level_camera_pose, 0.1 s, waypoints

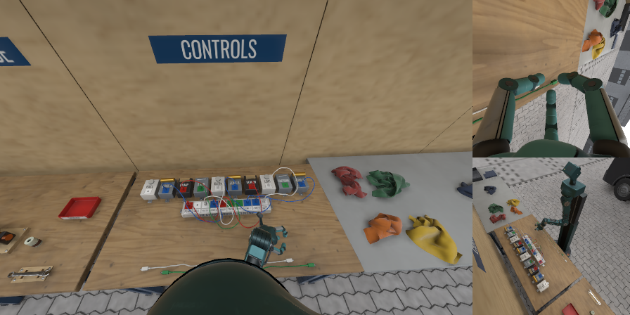R 202 760 231, 73 67 13, 64 -61 -46, 27, tips 0 -21 152, 19 11 152, -19 11 152. Base. Camera 876, 0 72 70, 100 0 0
R551690308573567513564439454027t500500500i500500500m500500500 B500500500

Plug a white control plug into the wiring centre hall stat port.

R554703294566575496543459420027i501501501
